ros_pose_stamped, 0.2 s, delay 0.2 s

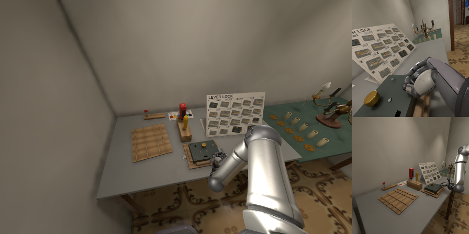R 450 -322 886, 94 0 -34, 0 -100 0, 0, tips 14 29 91, 16 46 92, 6 37 56, -8 34 50. Base. Camera 132 -17 1512, 72 -13 -68, -17 -98 0
pose: {position: {x: 0.4505, y: -0.3220, z: 0.8859}, orientation: {x: -0.819, y: -0.002, z: -0.574, w: 0.000}}
gripper: {position: 0.0000}
thumb: {thumb_x: 0.0143, thumb_y: 0.0289, thumb_z: 0.0907}
index: {index_x: 0.0155, index_y: 0.0459, index_z: 0.0920}
middle: {middle_x: 0.0056, middle_y: 0.0367, middle_z: 0.0564}
ring: {ring_x: -0.0082, ring_y: 0.0344, ring_z: 0.0502}
base: {forward: 0.0000, left: 0.0000, turn_left: 0.000}

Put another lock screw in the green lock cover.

pose: {position: {x: 0.4480, y: -0.3228, z: 0.8845}, orientation: {x: -0.819, y: -0.002, z: -0.574, w: 0.000}}
thumb: {thumb_x: 0.0145, thumb_y: 0.0313, thumb_z: 0.0899}
index: {index_x: 0.0162, index_y: 0.0427, index_z: 0.0899}
middle: {middle_x: 0.0056, middle_y: 0.0367, middle_z: 0.0560}
ring: {ring_x: -0.0082, ring_y: 0.0343, ring_z: 0.0503}
base: {forward: 0.0002, left: 0.0000, turn_left: 0.000}
